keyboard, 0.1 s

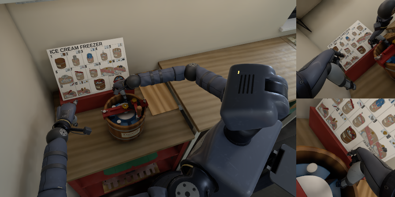R -118 909 741, -2 100 0, -71 -1 71, 65, tips 14 -7 123, 15 104 124, 6 44 74, -10 40 66, -21 39 60. L -292 767 507, -5 87 49, 9 50 -86, 69, tips 15 10 123, 15 -104 124, 6 -44 74, -9 -40 66, -21 -39 60. Base. Camera 1063, 5 78 62, 100 -6 0

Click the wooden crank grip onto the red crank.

R> r4 z3 thumb 1 -2 0
